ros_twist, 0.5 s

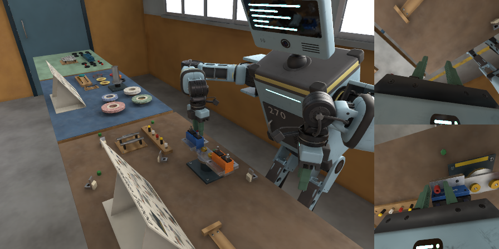R 412 -228 118, 0 1 -100, 1 100 1, 33. L 434 318 229, 1 0 -100, -77 -63 -1, 44. Base. Camera 977 637 701, -45 -76 -47, -85 52 -3

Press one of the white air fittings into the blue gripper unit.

right_twist: {linear: {x: 0.008, y: -0.016, z: 0.118}, angular: {x: 0.00, y: 0.00, z: 0.00}}
right_gripper: {position: 0.033}
left_twist: {linear: {x: 0.000, y: 0.000, z: 0.000}, angular: {x: 0.00, y: 0.00, z: 0.00}}
left_gripper: {position: 0.044}
cmd_vel: {linear: {x: 0.000, y: 0.000}, angular: {z: 0.000}}
